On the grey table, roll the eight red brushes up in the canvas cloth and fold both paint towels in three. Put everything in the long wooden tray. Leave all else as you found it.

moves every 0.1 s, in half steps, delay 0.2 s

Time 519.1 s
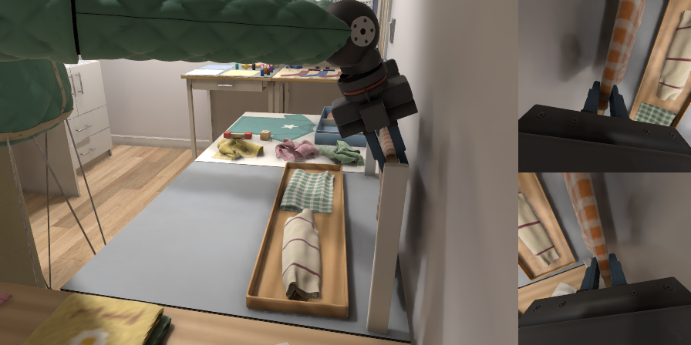C523 R554560404541591501589460480018e407498373 L564561452537591481411541520018e470503568

R498494504500500498507 L498494506500500500507
hold
hold
hold
R498492504 L496492506
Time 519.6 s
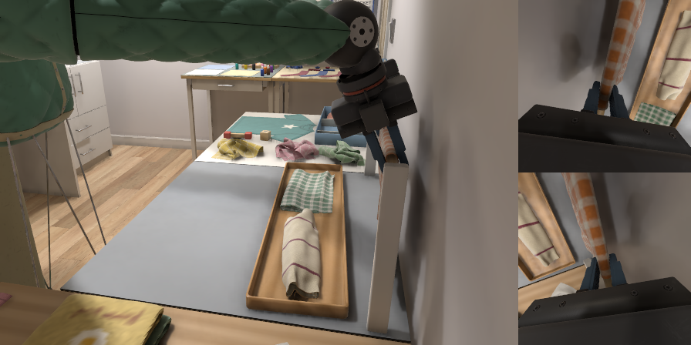C523 R554560404542591501589459480019e407498373 L564561452537591481411540520018e470503569

R496490504 L496490506
R494486504 L494486506
R492482504 L492482506
R490478506 L490478506
R490478506 L490478506
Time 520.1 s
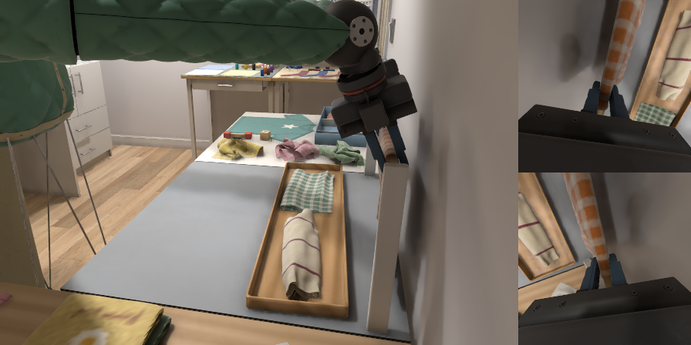C523 R553560404542591501589459480019e406498372 L564560453537591481411540520018e471502570

R492480504 L490480506
R492482502 L492484504
R492482502 L492482504
R492484502 L492480504
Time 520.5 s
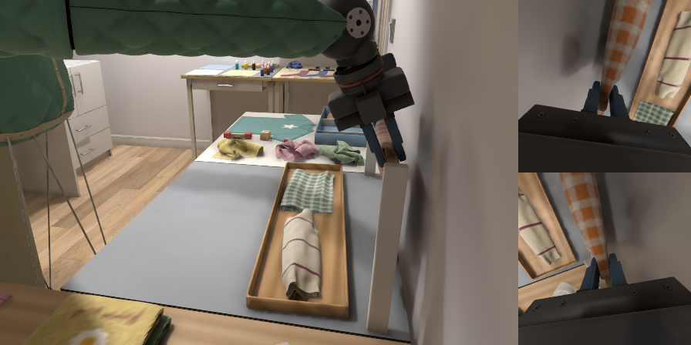C523 R552557405542591502589459480019e405497372 L563557453537591481411541520018e471501571

R492484504 L492480504
R494484504 L492484504
R494486502500500500507 L494486504500500498507
R496492502500500500507 L496492504500500500507
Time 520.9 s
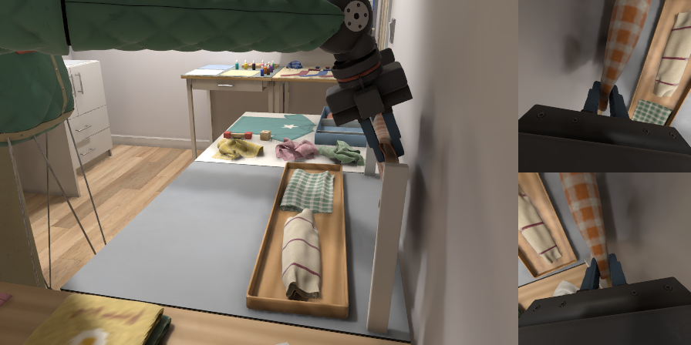C523 R551555405542591502589459480016e404496371 L562555453537591481411540520016e471499572

R496494502 L496492502
R496492504500500500507 L496492502500500500497
R494490504500500500507 L494490504
R494488504500500500507 L494490506500500500497
